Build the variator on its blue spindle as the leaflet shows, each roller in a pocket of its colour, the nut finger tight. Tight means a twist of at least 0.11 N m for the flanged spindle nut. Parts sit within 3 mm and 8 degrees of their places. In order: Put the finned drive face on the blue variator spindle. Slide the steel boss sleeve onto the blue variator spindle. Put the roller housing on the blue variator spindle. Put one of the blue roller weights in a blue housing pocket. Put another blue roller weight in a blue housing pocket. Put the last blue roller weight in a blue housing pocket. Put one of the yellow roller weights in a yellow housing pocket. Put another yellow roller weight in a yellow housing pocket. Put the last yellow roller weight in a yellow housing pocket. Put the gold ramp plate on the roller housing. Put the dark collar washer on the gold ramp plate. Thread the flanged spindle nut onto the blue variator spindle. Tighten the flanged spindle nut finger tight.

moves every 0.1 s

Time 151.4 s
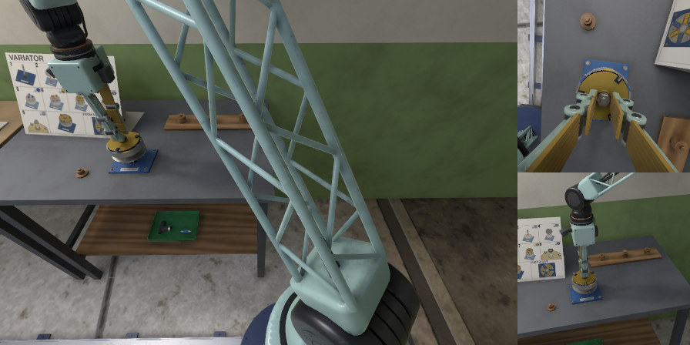C548 R386616401500600500491500600026e462469335

R500500500500459500500
R500500500500458500500
R500500500500459500500
R500500500500459500500
R500500500500459500500
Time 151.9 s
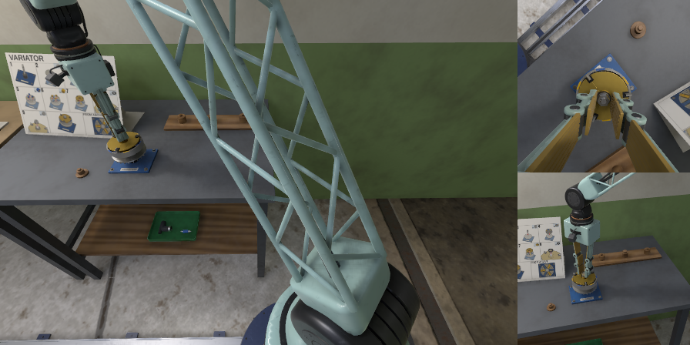C548 R386616401500600500425500566026e462469335

R500500500500459500500
R500501500500459500500
R500501500500459500500
R500500500500459500500
R500499500500459500500
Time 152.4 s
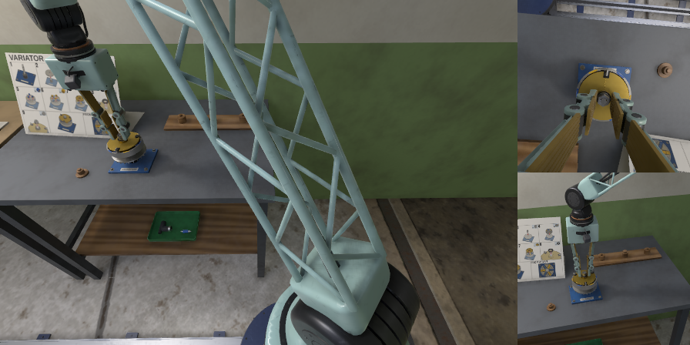C548 R386616401500600500400500496026e462470335

R500500500500459500500
R500500500501459500500
R500500500501459500500
R500500500500460500500
R500501500500460499500
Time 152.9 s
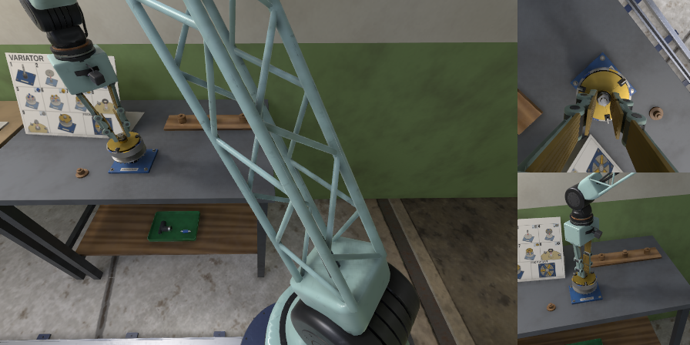C548 R386617401500600500430500429026e462470335

R500500500500459500500
R500499500500459500500
R500500501500459500500
R500501500500459500500
R500500499500459500500
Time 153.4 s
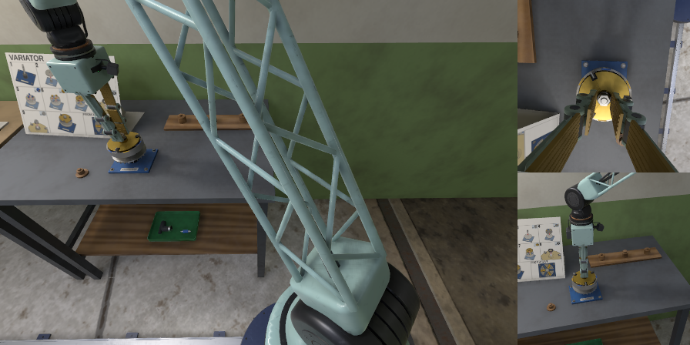C548 R386617401500600500498500400026e462470335

R500500500500459500500
R500500500500459500500
R500500500500468500500
R500500500500484500500
R500500500
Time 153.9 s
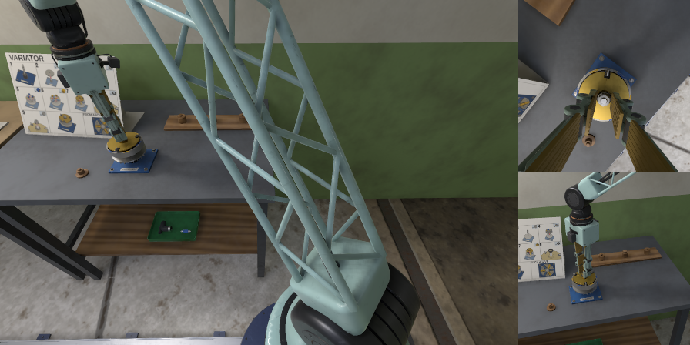C548 R386616401500600500549500413026e462470335

hold
hold
R500500500500500500474
hold
hold
hold
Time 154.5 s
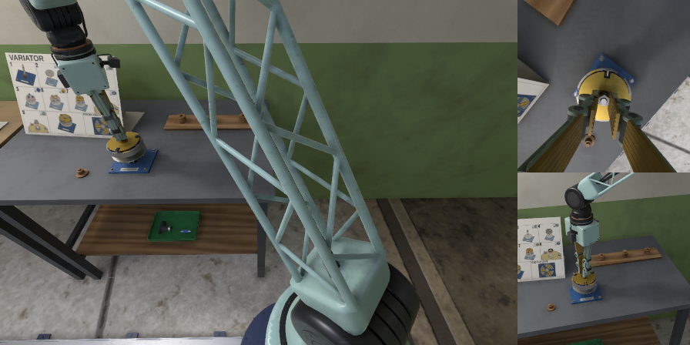C548 R386616401500600500549500413018e462470335

hold
hold
R500500500500510500500
R500500500500526500500
R500500500500537500500
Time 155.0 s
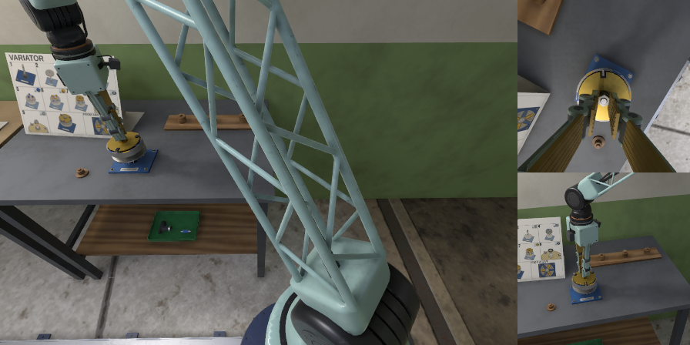C548 R386616401500600500526500403018e462470335

R500500500500541500500
R500500500500542500500
R500500500500541500500
R500500500500541500500
R500500500500541500500
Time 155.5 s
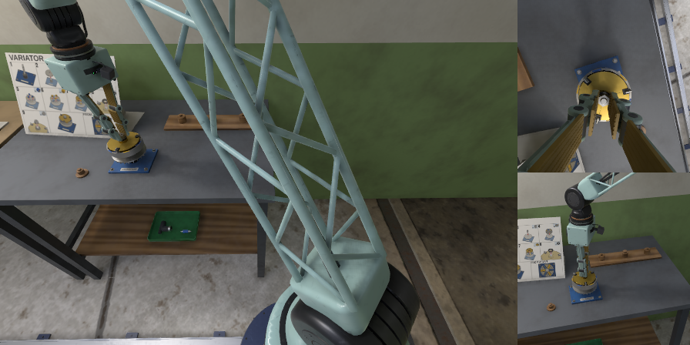C548 R386616401500600500452500412018e462470335

R500500500500542500500
R500500500500542500500
R500500500500542500500
R500500500500541500500
R500500500500542500500
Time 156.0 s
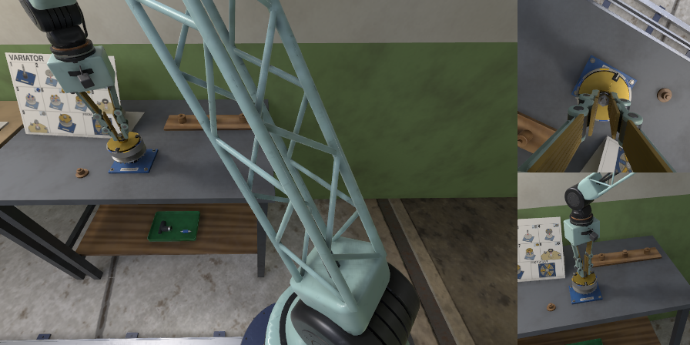C548 R386616401500600500404500471018e462470335

R500500500500542500500
R500500500500541500500
R500500500500541500500
R500500500500541500500
R500501500500542500500
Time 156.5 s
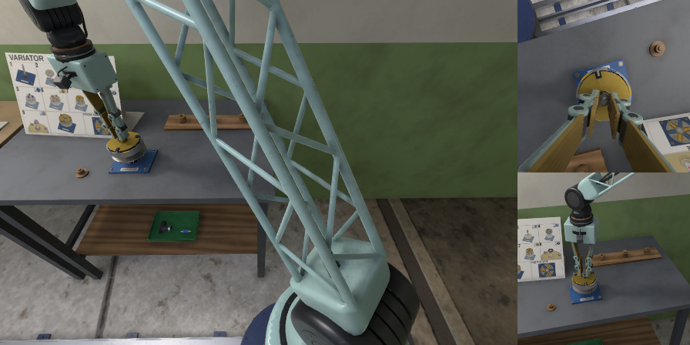C548 R386617401500600500411500545018e462470335

R500501500500542500500
R500501500500541500500
R500501500500541500500
R500501500500542500500
R500501500500542500500
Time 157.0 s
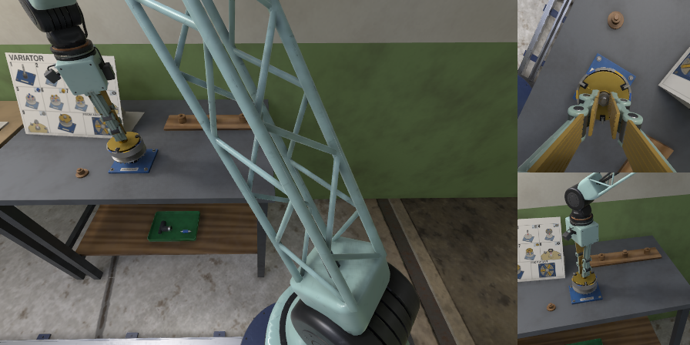C548 R386617401500600500468500595018e462470335

R500501500500539500500
R500501500500534500500
R500501500500528500500
R500500500500522500500
R500500500500517500500
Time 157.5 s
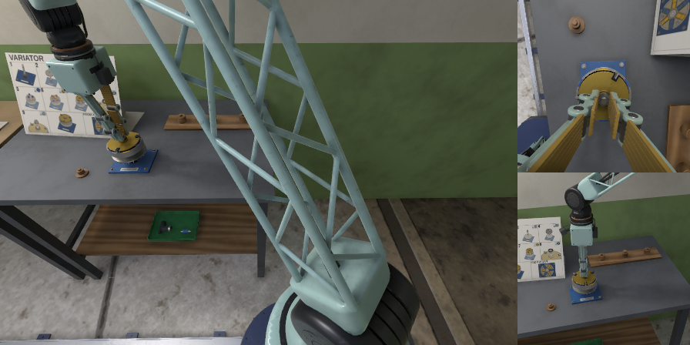C548 R386617401500600500519500598018e462470335

R500500500500514500500
R500500500500512500500
hold
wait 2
R500500500500502500526
hold
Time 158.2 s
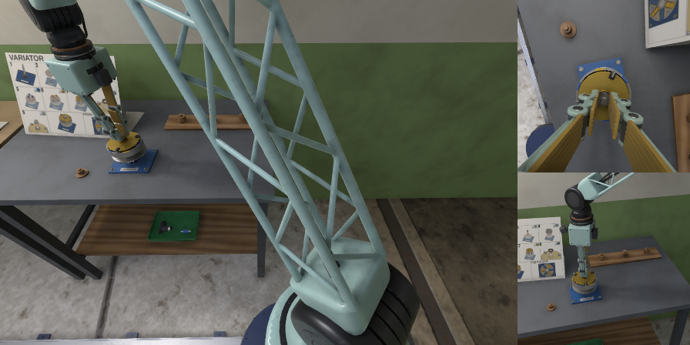C548 R386617401500600500530500595019e462470335

hold
hold
hold
hold
R500496500
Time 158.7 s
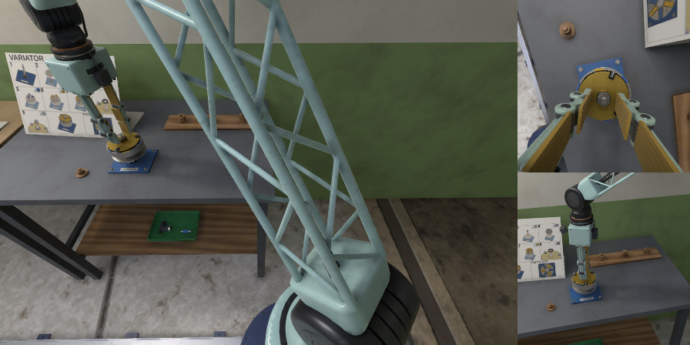C548 R386617401500600500532500595045e462470335

R500487500
R502479498501500502500
R505474495504500505500
R509473492507500508500
R511475489510500510500
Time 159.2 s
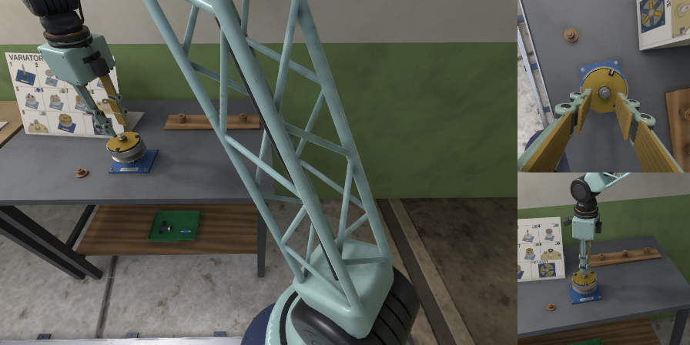C548 R388606400494600505532497595045e470462328

R514481488511500512500
R514484487511500512500
R515486488510500511500
R514488487508500509500
R513489488507500507500
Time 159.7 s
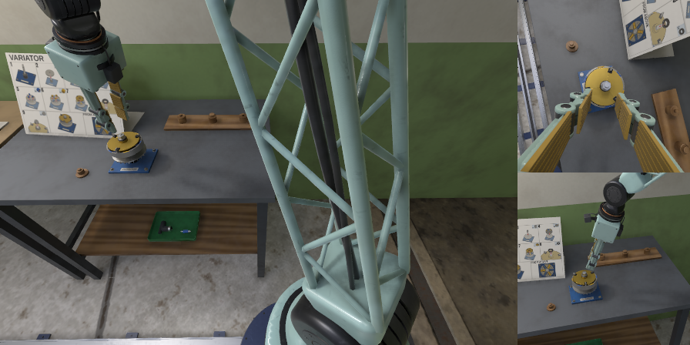C548 R395598393474594524534486593045e489449311

R511491490505500505500
R509493492503500503500
hold
hold
hold
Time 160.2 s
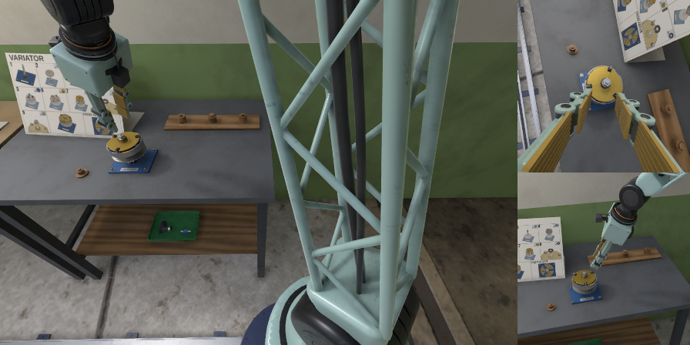C548 R399595390468590529535483592045e495445305

hold
hold
hold
hold
hold
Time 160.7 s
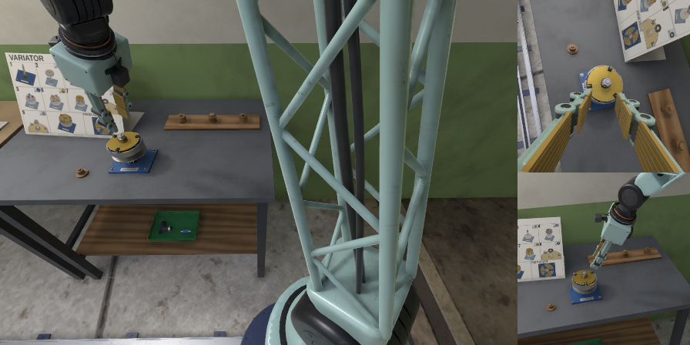C548 R399595390469591528534483592045e495446305

hold
hold
hold
hold
hold
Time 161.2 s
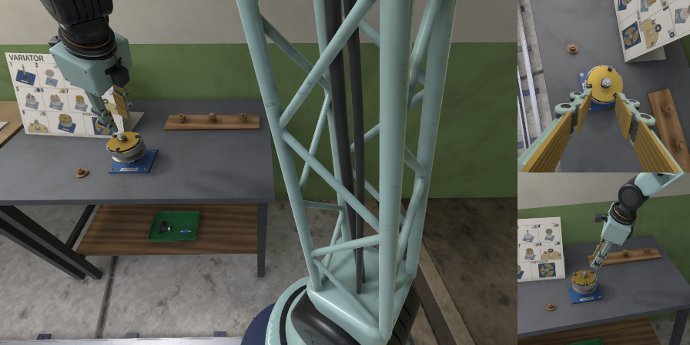C548 R399595390469591528534483592045e495446305

done
